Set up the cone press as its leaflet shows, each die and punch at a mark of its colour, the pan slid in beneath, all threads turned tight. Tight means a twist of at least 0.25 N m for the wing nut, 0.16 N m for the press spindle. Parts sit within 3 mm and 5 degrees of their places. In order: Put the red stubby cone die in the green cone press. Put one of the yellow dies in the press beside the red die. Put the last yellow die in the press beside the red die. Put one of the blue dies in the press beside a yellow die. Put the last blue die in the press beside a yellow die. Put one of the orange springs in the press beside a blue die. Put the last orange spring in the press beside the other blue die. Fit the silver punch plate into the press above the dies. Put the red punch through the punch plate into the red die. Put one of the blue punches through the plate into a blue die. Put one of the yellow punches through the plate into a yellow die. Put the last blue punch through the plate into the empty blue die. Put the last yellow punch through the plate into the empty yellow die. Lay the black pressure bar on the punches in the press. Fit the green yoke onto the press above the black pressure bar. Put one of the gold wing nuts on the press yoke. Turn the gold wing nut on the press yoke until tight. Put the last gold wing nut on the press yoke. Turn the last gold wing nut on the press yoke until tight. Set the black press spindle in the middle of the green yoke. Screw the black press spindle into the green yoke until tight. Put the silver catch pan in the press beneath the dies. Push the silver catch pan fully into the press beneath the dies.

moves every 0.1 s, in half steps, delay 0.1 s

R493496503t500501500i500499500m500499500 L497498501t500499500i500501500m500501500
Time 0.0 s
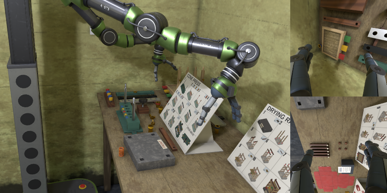C521 R570607473500600500594500533126t500425646i512574647m488574647e507535511 L542634702545588516417548471126t500575645i512426647m488426647e449571669

Rt500509500i500491500m500491500 L494500494502512501500t500491500i500509500m500509500
Rt500512500i500488500m500488500 L492506483506530506500t500488500i500512500m500512500
Rt500511500i500489500m500489500 L486512467510554511500t500489500i500511500m500511500
Rt500510499i500490499m500490499 L483516453515576517500t500489500i500511500m500511500
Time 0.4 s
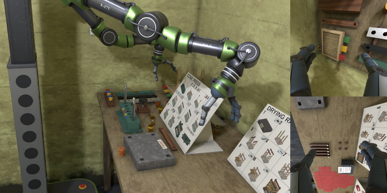C521 R570607473499600500594500533112t500435646i512564647m488564647e507534510 L541634700545588513414547479112t500566646i512436647m488436647e449571669

Rt500511500i500489500m500489500 L479520444519590519500t500489500i500511500m500511500
Rt500511500i500489500m500489500 L478522438520600520500t500489500i500511500m500511500
Rt500512500i500488500m500488500 L476522437520602520500t500489500i500511500m500511500
Rt500511500i500489500m500489500 L476522437521604523500t500489500i500511500m500511500
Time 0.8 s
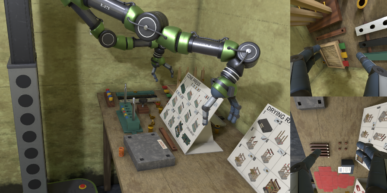C521 R570607472500600500594500533087t500447646i512551647m488551647e507534510 L539638691540592502411538526087t500553646i512448647m488448647e448573665

Rt500511500i500489500m500489500 L476522437521604523500t500489500i500511500m500511500
Rt500511500i500488500m500488500 L479522436521604523500t500489500i500510500m500510500
Rt500512500i500488500m500488500 L479522436522604521500t500493499i500506499m500506499
Rt500512500i500488500m500488500 L479524434522604521500t500498500i500503500m500503500
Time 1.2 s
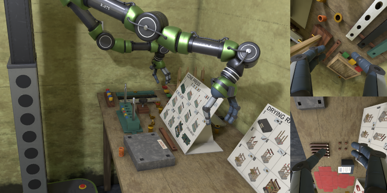C521 R570607472500600500594500533060t500460646i512538647m488538647e507534510 L536641681527596493436523573062t500540646i512460647m488460647e447575659

Ri500493500m500493500 L476524434522602521500t500493499i500506500m500506500
Rt500508498i500493499m500493499 L479522434520602520500t500484497i500513499m500513499
Rt500504500i500496500m500496500 L478530435519602522500t500494500i500504500m500504500
Rt500508498i500494499m500494499 L479542436519600522500t500505501i500497500m500497500
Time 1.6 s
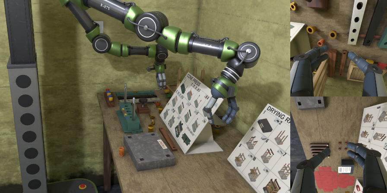C521 R570607472499600500594500533039t500472645i512528647m488528647e507534510 L532645671511599493483508598043t500529644i512469646m488469646e443579652

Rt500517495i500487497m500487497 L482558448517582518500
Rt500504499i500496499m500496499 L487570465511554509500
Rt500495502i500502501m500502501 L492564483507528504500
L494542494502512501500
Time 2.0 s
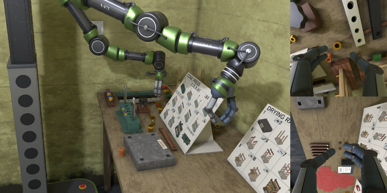C521 R570607472500600500594500533021t500482643i512520645m488520645e507534510 L530655663500600500524500597056t500537646i512464647m488464647e440581648

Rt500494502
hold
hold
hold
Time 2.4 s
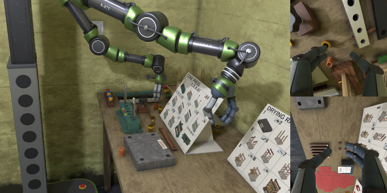C521 R570607473500600500594500533034t500474646i512525647m488525647e507534510 L529658662500600500527500596056t500538646i512464647m488464647e440581647

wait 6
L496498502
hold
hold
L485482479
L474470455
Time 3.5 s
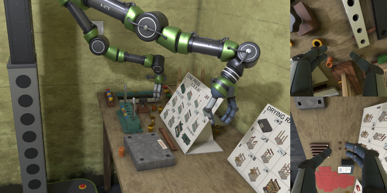C521 R570607472500600500594500533034t500474646i512525647m488525647e507534510 L529658663500600500527500596056t500538646i512464647m488464647e440581647

L464464424
L458470411
L464500427
L476528456
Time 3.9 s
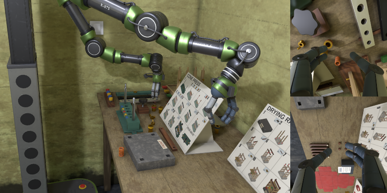C521 R570607472499600500594500533034t500474646i512525647m488525647e507534510 L525654653500600500527500596056t500538646i512464647m488464647e435584644

L489534481
L494524494
hold
hold
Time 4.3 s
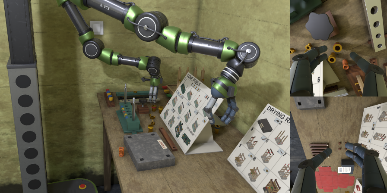C521 R570607472500600500594500533034t500474646i512525647m488525647e507534511 L523658648500600500527500596057t500538646i512464647m488464647e433585642

hold
hold
hold
hold
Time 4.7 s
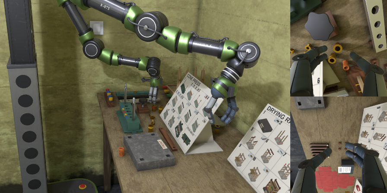C521 R570606472500600500594500533034t500474646i512525647m488525647e507534510 L523658648500600500527500596057t500538646i512464647m488464647e433585642

hold
L499522502t500491500i500508500m500508500
L502544501t500488500i500512500m500512500
L500558500t500488500i500512500m500512500
L500558500t500487500i500512500m500512500
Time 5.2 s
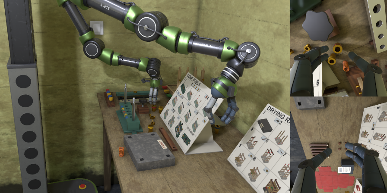C521 R570606473500600500594500533034t500474646i512525647m488525647e507534510 L523661648500600500527500596045t500531646i512469647m488469647e434584642

L497542501t500487500i500512500m500512500
Lt500488500i500512500m500512500
Lt500499500i500499500m500502500
L496504502498500499500t500493497i500504498m500504498
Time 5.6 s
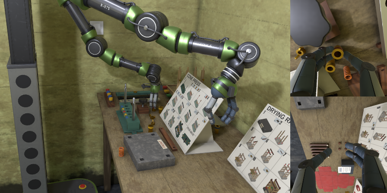C521 R570607472500600500594500533034t500474646i512525647m488525647e507534510 L523668647500600500527500596022t500519647i512480647m488481647e438582642

Lt500487494i500509496m500508496
L497502501t500482492i500513495m500512495
hold
hold
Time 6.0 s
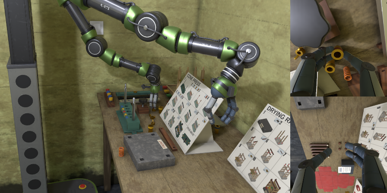C521 R570607473500600500594500533034t500474646i512525647m488525647e507534511 L523669648500600499527500596020t500518645i512480647m488481646e438582642

Lt500485494i500513496m500513496
hold
hold
L496474502
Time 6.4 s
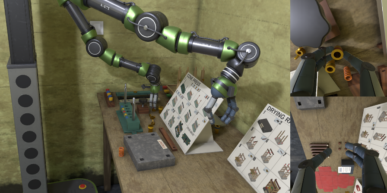C521 R570607472500600500594500533034t500474646i512525647m488525647e507534511 L523669647500600499527501596020t500518645i512480646m488481646e438582642

L499444502
L512408496
L523384486497500501500
L525370466494500501500
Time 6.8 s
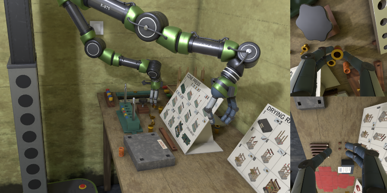C521 R570607473499600500594500533034t500474646i512525647m488525647e507534510 L524661647500600499527501596020t500517645i512480647m488480647e435583642

L511372443
L470398421494502501500
L427432407
L391462400
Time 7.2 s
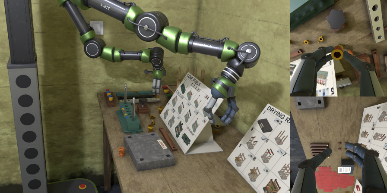C521 R570607472499600500594500533034t500474646i512525647m488525647e507534510 L523642636500600497528503596020t500517645i512480647m488480647e433585639

L372478400497500501500
L364484400
L364490400
L368502402
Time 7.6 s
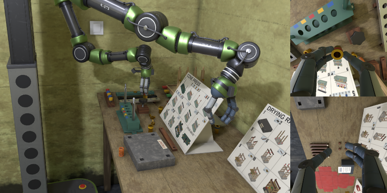C521 R570606472499600500594500533034t500474646i512525647m488525647e507534510 L506639622500600496528504596020t500517645i512480647m488480647e421590637

L380518410
L409538434
L442554460
L470546483
